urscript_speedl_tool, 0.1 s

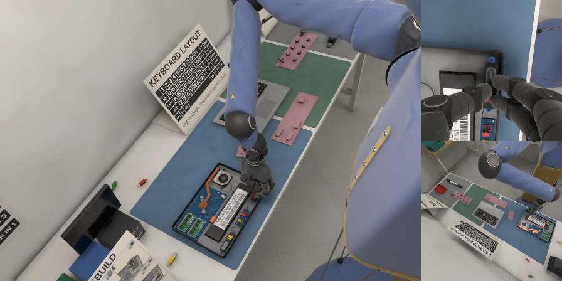R -2 1186 734, -1 100 -1, 84 0 -55, 0, tips 0 -11 176, 15 10 178, -15 10 178. Base. Camera 1239, -11 77 63, 99 14 0

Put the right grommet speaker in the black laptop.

speedl(in_tool([0.001, 0.000, 0.020, 0.00, 0.00, 0.00]), a=5)
rq_move(255)
set_thumb([0.000, 0.000, 0.000])
set_index([0.000, 0.000, 0.000])
set_middle([0.000, 0.000, 0.000])
set_base([0.000, 0.000, 0.00])
